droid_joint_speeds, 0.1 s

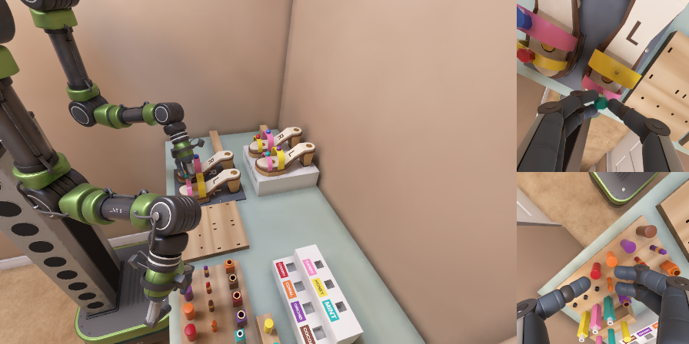R joints 37 -7 115 -41 -103 -103, 302 -473 948, 0 1 -100, 58 81 0, 28, tips 0 -24 129, 12 22 130, -12 22 131. L joints -34 -10 115 21 -72 147, 365 -13 928, -2 3 -100, 40 -92 -3, 12, tips 0 15 144, 12 -15 146, -12 -14 146. Torso joints 735. Base. Camera 389 -747 1539, 25 72 -64, 96 -29 5

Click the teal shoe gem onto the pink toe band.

[0.00, 0.00, 0.00, 0.00, 0.00, 0.00, 0.77, 0.000, 0.000, 0.000, 0.000, 0.000, 0.000, 0.000, 0.000, 0.000, -0.16, -0.29, 0.06, -0.20, 0.61, -0.12, 1.00, 0.000, 0.000, 0.000, 0.000, 0.000, 0.000, 0.000, 0.000, 0.000, 0.000, 0.000, 0.000, 0.00]
